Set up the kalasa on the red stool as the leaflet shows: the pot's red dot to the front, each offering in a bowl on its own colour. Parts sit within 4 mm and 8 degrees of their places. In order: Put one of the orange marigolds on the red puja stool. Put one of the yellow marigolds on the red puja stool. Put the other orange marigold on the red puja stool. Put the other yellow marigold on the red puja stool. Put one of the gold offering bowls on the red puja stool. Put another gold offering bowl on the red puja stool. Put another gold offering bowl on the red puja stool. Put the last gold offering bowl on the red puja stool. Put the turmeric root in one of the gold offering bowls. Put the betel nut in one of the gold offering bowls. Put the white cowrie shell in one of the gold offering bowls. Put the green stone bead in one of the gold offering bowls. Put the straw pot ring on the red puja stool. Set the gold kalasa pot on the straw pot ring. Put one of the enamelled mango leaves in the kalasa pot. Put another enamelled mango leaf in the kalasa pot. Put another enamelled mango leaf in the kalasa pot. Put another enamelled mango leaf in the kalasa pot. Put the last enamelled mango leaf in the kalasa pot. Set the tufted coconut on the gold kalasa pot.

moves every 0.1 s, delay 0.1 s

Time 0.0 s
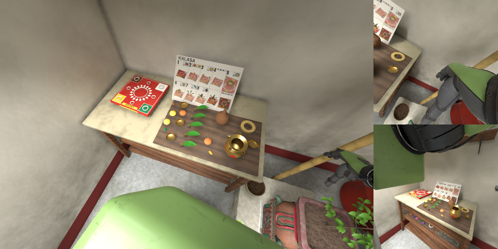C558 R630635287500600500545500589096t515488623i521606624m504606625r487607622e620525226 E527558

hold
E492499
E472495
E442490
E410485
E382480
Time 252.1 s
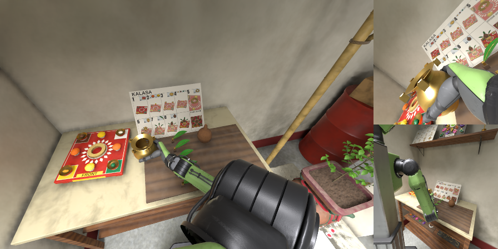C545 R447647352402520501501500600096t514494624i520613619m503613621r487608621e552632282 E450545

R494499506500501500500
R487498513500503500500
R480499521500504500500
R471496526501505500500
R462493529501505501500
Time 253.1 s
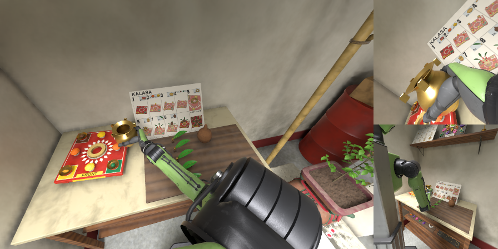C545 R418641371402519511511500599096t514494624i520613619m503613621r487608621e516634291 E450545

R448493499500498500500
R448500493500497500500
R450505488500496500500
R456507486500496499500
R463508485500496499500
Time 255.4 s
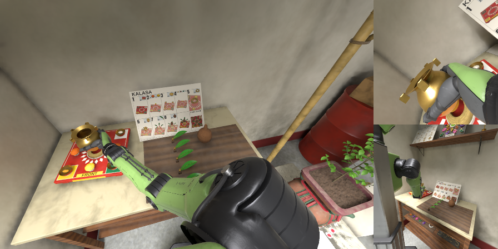C545 R376642364402519501501501600096t514493624i520613619m503613621r487608621e480621294 E450545

R500514501
R500516501
R500513500
R501508500
hold
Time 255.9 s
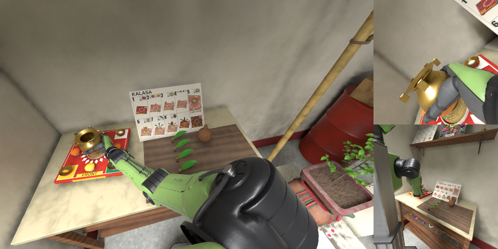C545 R376650364402519501501501600096t514493624i520613619m503613621r487608621e477618297 E450545

hold
hold
R500500499t501513502i499494502m501493501r501497501
Rt499500500i500500501m500500501r500500501
Rt500499499i500502499m500502499r500502499
R500499500t500498499i500503498m500503498r500503498
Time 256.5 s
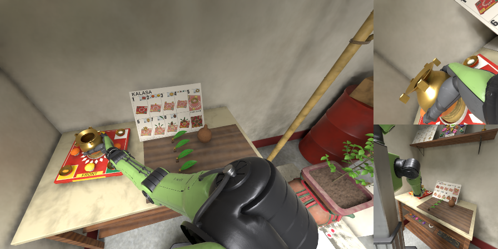C545 R376651364402519501501501600096t514492624i520613619m503613621r487608621e477617297 E450545

Rt501497498i500503497m500504497r500503497
R500501500499500500500t501492496i500508493m501507494r500512492
Rt503483492i500508494m501508494r501511493
Rt500484493i501505498m501504497r501509494
Rt500489494i501500501
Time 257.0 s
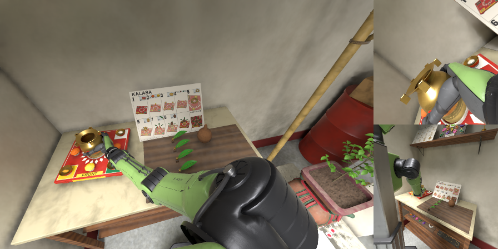C545 R376650364402518501501502600096t515483620i520621613m503622615r487619614e476617298 E450545

Rt498495497i500499502
Rt500498498
hold
hold
R503499500
R505498500
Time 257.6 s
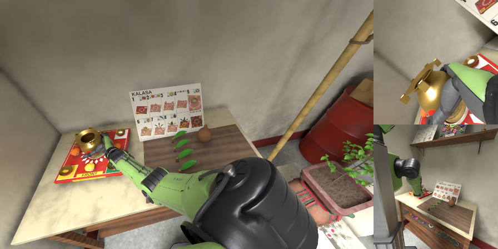C545 R376650364402519501501502600096t515472613i521622614m504623615r487623611e476617298 E450545

R507497499
R509495500500501500500
R515493500
R520490500501501500500
R527488499501502500500
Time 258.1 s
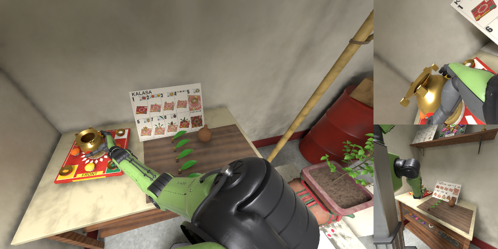C545 R381648364402519502502502600096t515472613i521622614m504623615r487623611e482623294 E450545

R530486498
R524488499500502500500
R515492499
R507497500
R502499500
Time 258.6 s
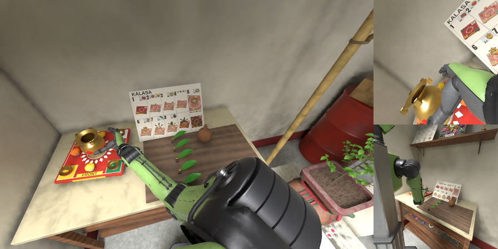C545 R394642364402519505505501600096t515472613i521622614m504623615r487623611e495630289 E450545

hold
hold
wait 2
R499501500
hold
hold
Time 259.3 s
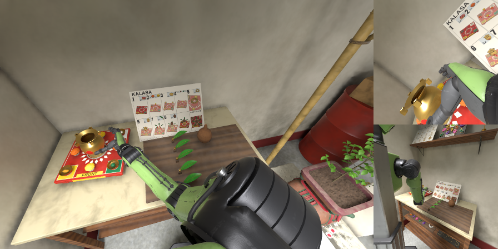C545 R394642364402519505505501600096t515472613i521622614m504623615r487623611e495631289 E450545

hold
Ri500499500m500499500
Rt501503503i499495503m500485503r500491503
Rt501508506i496490507m501445495r500459505
Rt500513508i495486509m502430475r501425481
Rt500513507i496488507m502443461r502431457
Rt501509504r500461454
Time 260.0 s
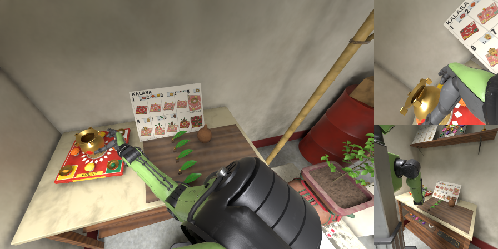C545 R394642364402519505505501600096t515479619i517614620m504571610r489579615e495631289 E450545

Rt500505502r501490475
Rm500498493r501499490
Rm500499495r501500495
hold
hold
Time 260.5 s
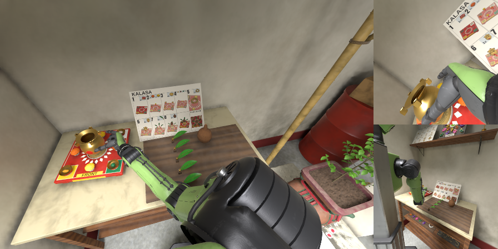C545 R394642364402519505505501600072t515488623i515606623m506544576r490540568e495631289 E450545

hold
R507496501505500500500t500507501i500486502
R516492503510500500500t500511501i500482502
R531486505518500500500t500512501i500484501
R543479505526500500500t500512500i500488500
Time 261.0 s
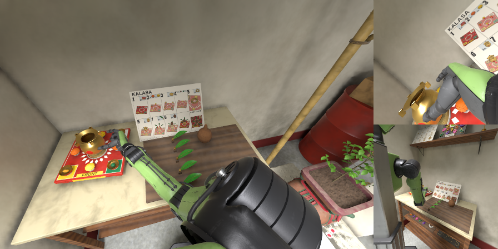C545 R399639365402519507505490599056t515497624i515591625m506544575r490540566e498632289 E450545

R550475503531500498500t500512500i500488500
R551473502534499496500t500512500i500488500
R550474500534498494500t500512500i500488500
R547475498533498492500t500511500i500489500
R544476496533497491500t500510500i500495500
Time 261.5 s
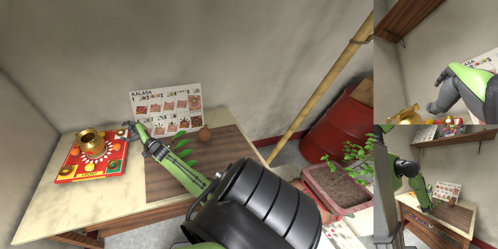C545 R426626367403520517500435576029t515514625i516573625m506544575r490540566e524634292 E450545

R540476495533495491500t500509500i500496500
R537477493532494490500t500502499i500495499m500500499
R534479492531493489500t501511497i501484496m500500497r500500498
R530481491530492488500t500501500i500498500m501500500r501500500
R527481490530491488500t501511498i501492498m500500499r500500499
